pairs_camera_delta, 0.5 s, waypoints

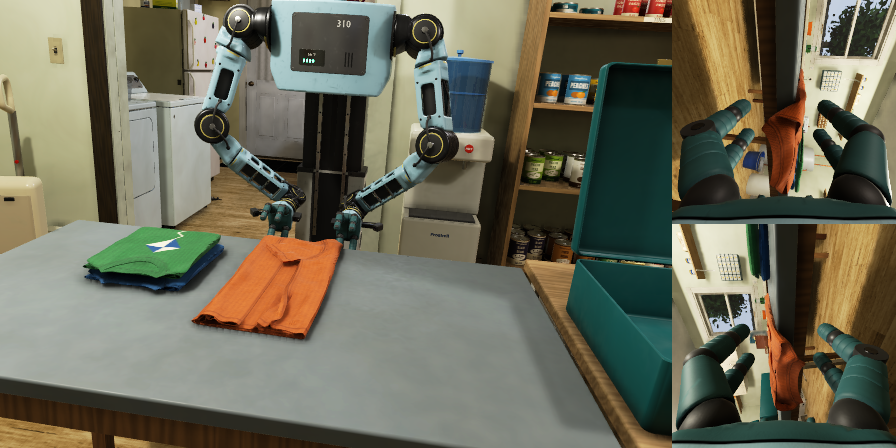R -165 22 1272, -15 43 -89, -4 90 44, 70, tips 19 -43 131, 19 43 131, -19 43 131, -19 -43 131. L 19 47 1251, -15 43 -89, 5 -90 -44, 69, tips 19 43 131, 19 -42 131, -19 -43 131, -19 43 131. Base. Camera 413, 6 -95 -30

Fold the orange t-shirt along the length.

R: position x=-6 y=+12 z=-40 rotation rx=-1.2 ry=-0.1 rz=+0.1 grip=+1 thumb thumb_x=+0 thumb_y=+0 thumb_z=+0 index index_x=+0 index_y=+0 index_z=+0 middle middle_x=+0 middle_y=+0 middle_z=+0 ring ring_x=+0 ring_y=+0 ring_z=+0 | L: position x=-6 y=+13 z=-41 rotation rx=-1.3 ry=-0.1 rz=+0.0 grip=+1 thumb thumb_x=+0 thumb_y=+0 thumb_z=+0 index index_x=+0 index_y=+0 index_z=+0 middle middle_x=+0 middle_y=+0 middle_z=+0 ring ring_x=+0 ring_y=+0 ring_z=+0 | base forward=+0 left=+0 turn_left=+0.0
